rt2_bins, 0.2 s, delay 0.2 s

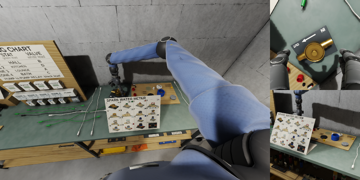R 877 -45 79, 0 0 -100, 90 44 0, 152, tips 0 -93 176, 15 91 178, -15 91 178. Base. Head -16 46. Camera 137 -26 824, 66 -19 -72, -28 -96 0

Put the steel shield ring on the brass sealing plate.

0 118 116 137 129 126 130 30 128 132 128 128 124 128 128 124 128 128 128 128 128 128
